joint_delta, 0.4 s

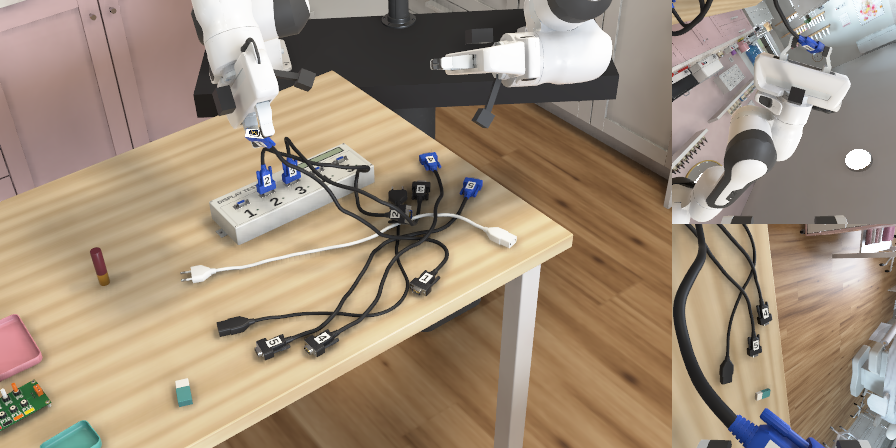R joints -13 34 26 90 -4 17 -110, 860 -238 1079, 64 26 -73, 64 34 69, 54. L joints -41 49 69 106 83 44 11, 703 48 1098, 22 -97 12, 83 25 50, 32. Camera 2045 -56 1852, -78 -5 -63, -2 100 -6

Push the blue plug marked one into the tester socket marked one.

R474474557519463487377490 L564518468419476503667500
